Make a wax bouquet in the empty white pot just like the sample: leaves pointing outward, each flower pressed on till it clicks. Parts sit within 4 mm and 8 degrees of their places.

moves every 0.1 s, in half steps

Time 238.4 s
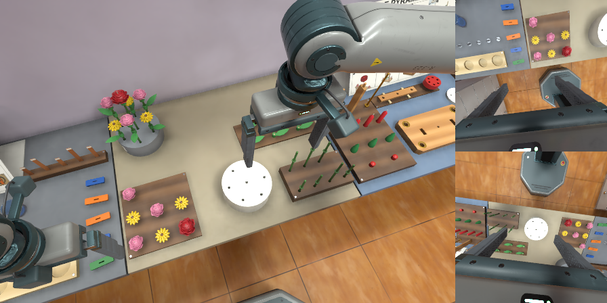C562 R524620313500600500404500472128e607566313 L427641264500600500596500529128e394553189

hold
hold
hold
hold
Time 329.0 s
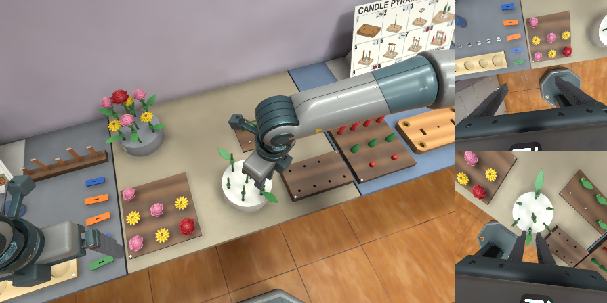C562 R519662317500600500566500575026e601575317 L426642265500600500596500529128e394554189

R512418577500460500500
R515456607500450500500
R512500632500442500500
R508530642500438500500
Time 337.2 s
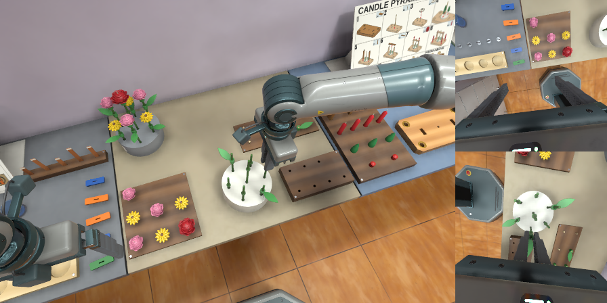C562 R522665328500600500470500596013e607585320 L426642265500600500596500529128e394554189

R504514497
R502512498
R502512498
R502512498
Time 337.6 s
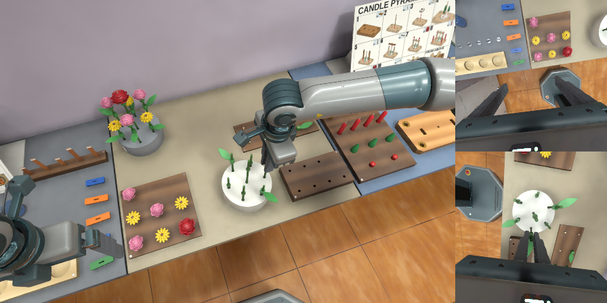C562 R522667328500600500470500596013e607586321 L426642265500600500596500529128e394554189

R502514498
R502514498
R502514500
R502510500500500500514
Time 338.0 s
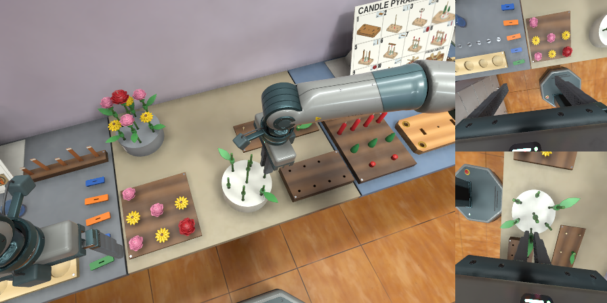C562 R522669328500600500470500596013e606588321 L426642265500600500596500529128e394554189

R502506500500500500513
hold
hold
hold
hold
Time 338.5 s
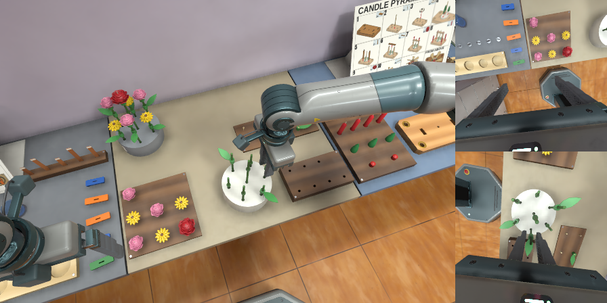C562 R522670328500600500470500596026e606588321 L426642265500600500596500529128e394554189

R502478498
R502456498
R502428500e500460488
R505416503
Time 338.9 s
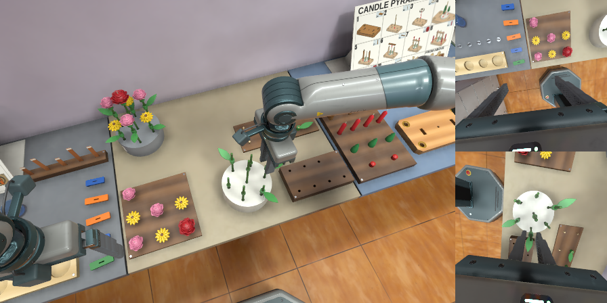C562 R522664328500600500470500596026e606586321 L426642265500600500596500529128e394554189

R505428521
R509456543
R514498579
R519532606
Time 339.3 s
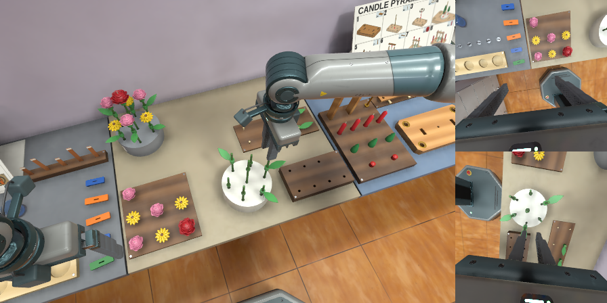C562 R523657336500600500470500596026e607582319 L426642265500600500596500529128e394554189

R522558626
R523572634500500500504
R523580638e469562519
R523584638502502500500
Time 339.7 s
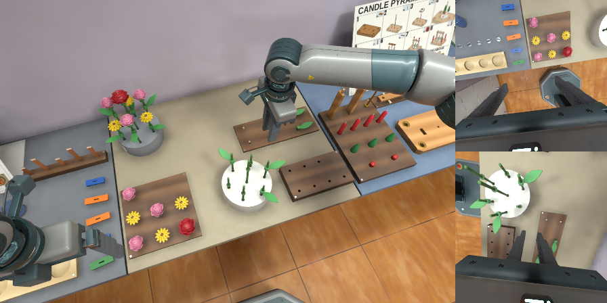C562 R526669357500600499470501596030e605591322 L426642265500600500596500529128e394554189

R523586638
R521586634
R521588624
R519586608
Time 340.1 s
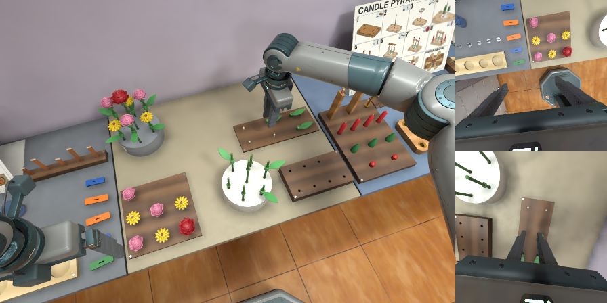C562 R529682378500600499471501596030e597602325 L426642265500600500596500529128e394554188

R514574579
R510558549
R506540523
R503526508
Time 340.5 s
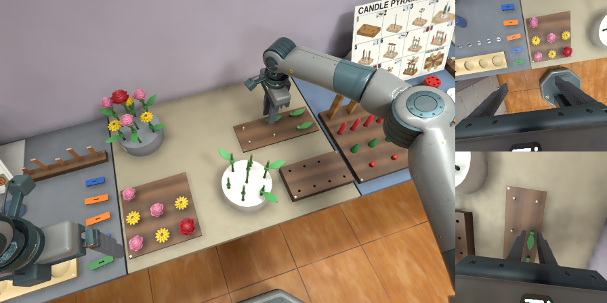C562 R531692386500600499471501596030e590611326 L426642265500600500596500529128e394554188

R502514502
hold
hold
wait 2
R502500498
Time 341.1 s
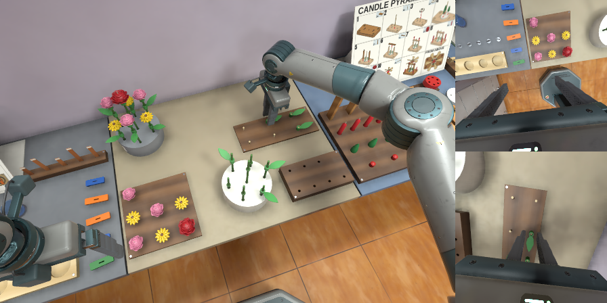C562 R531693386500600500471500596030e590612326 L426642265500600500596500529128e394554188

R502504498
R500508500500498500500
R500512500
R500512500
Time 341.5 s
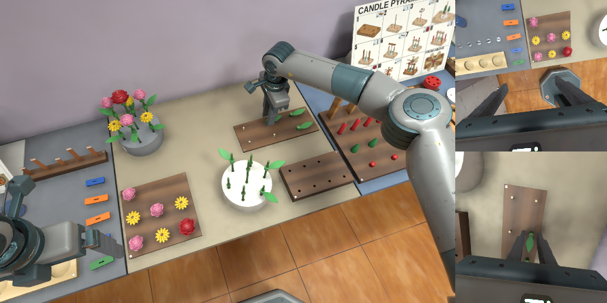C562 R531694386500600500471500596030e590613326 L426642265500600500596500529128e394554188

R500512498
R502512498
R502512498
R502510498
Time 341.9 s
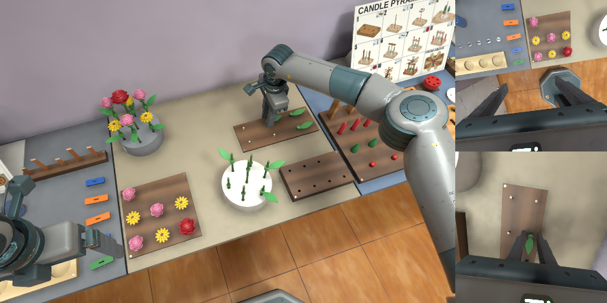C562 R530697386500600500470500596030e589614326 L426642265500600500596500529128e394554188

R502506498
hold
hold
hold
R504498497500500500479
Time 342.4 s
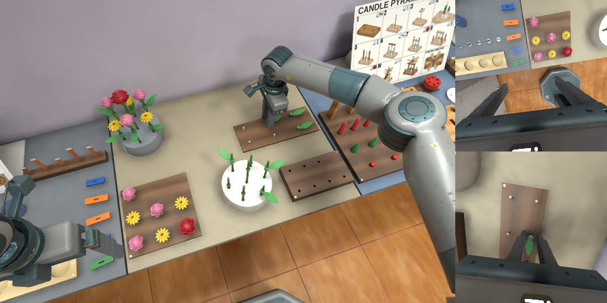C562 R530698386500600500470500596030e589614326 L426642265500600500596500529128e394554188

R504494497500498500500
R504480497
R502458498500500500500
R498426486500510500500
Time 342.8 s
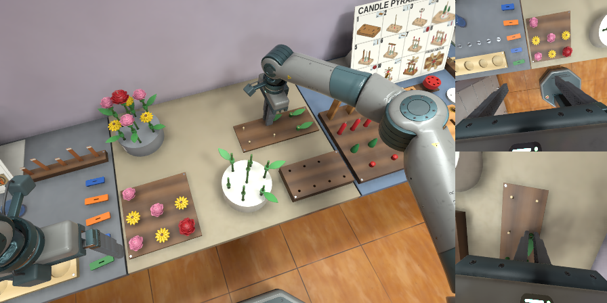C562 R530696386500600500470500595013e590613326 L426642265500600500596500529128e394554188

R494398473500524500496
R486384448500548500500
R480380424500572500500e525414490
R473388403498590500500e524410486
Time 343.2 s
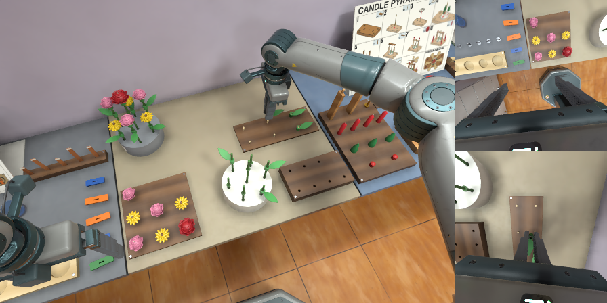C562 R528679380500600501490499600013e593602325 L426642265500600500596500529128e394554188

R469396391498600500500e522412482
R466406382498606500500
R465414376498608500500
R464420370498608500500
